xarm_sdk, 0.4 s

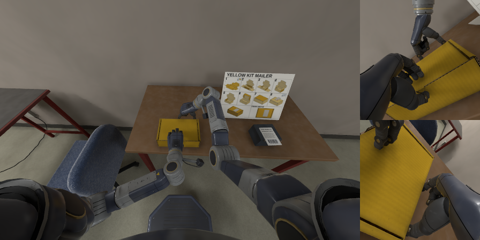R 593 -40 66, 14 0 -99, 2 100 0, 58, tips 18 -4 124, 16 95 126, 6 43 74, -10 40 66, -21 39 60. L 435 4 79, 52 -1 -86, -86 0 -52, 33, tips 15 -26 124, 21 -73 125, 4 -76 125, -12 -71 122, -27 -74 109. Base. Head 0 52. Camera 109 0 664, 62 0 -78, 0 -100 0
right.set_servo_cartesian([592.6, -40.1, 66.5, 179.8, 7.9, 179.1])
right.set_gripper_position(518)
right.move_thumb(17.7, -4.4, 124.0)
right.move_index(16.1, 94.7, 126.5)
right.move_middle(6.2, 43.4, 74.3)
right.move_ring(-9.9, 39.9, 66.0)
right.move_little(-20.9, 39.2, 59.8)
left.set_servo_cartesian([435.1, 3.7, 78.7, -148.9, -0.3, -90.4])
left.set_gripper_position(293)
left.move_thumb(15.0, -26.3, 123.9)
left.move_index(20.7, -73.2, 125.3)
left.move_middle(4.2, -75.6, 125.2)
left.move_ring(-12.3, -71.3, 121.5)
left.move_little(-27.3, -73.7, 109.4)
base.move(0.0, 0.0, 0.0)
head.move(-0.1, 51.5)

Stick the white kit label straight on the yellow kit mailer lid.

right.set_servo_cartesian([595.0, -83.9, 126.7, 172.4, 12.0, 166.7])
right.set_gripper_position(512)
right.move_thumb(15.1, -3.4, 124.5)
right.move_index(14.8, 96.8, 125.4)
right.move_middle(6.2, 43.3, 74.3)
right.move_ring(-10.0, 40.0, 66.2)
right.move_little(-20.6, 39.2, 60.0)
left.set_servo_cartesian([442.5, 35.7, 128.4, -160.7, -3.4, -93.5])
left.set_gripper_position(304)
left.move_thumb(15.0, -24.5, 124.7)
left.move_index(20.7, -72.2, 125.3)
left.move_middle(4.2, -74.6, 125.2)
left.move_ring(-12.3, -70.6, 121.6)
left.move_little(-27.3, -74.7, 109.4)
